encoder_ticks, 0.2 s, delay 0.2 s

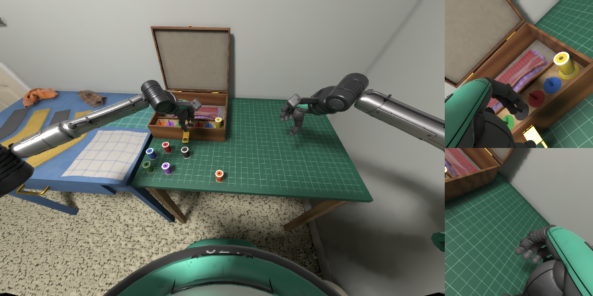R joints 56 67 -56 117 53 -65 42, 504 -239 173, 1 0 -100, 99 14 1, 60, tips 15 9 124, 21 84 125, 4 85 126, -13 85 122, -28 87 110. L joints 67 47 -72 101 44 -63 47, 561 142 129, 2 1 -100, -98 19 -2, 46, tips 15 -16 125, 24 -77 126, 7 -78 125, -10 -40 66, -22 -39 59. Torso joints 300. Base. Head 0 48. Camera 109 0 548, 61 0 -79, 0 -100 0
2685,2809,1407,3376,2647,1310,2522,60,15,9,124,21,84,125,4,85,126,-13,85,122,-28,87,110,2808,2579,1223,3198,2553,1329,2581,46,15,-16,125,24,-77,126,7,-78,125,-10,-40,66,-22,-39,59,300,0,0,2048,2048,2595

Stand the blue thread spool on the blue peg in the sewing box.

2686,2809,1407,3376,2647,1308,2522,60,15,9,124,21,85,125,4,85,126,-12,85,122,-28,87,110,2777,2733,1231,3282,2631,1411,2481,46,15,-16,125,24,-77,126,6,-78,125,-10,-40,66,-21,-39,60,299,0,0,2048,2047,2595
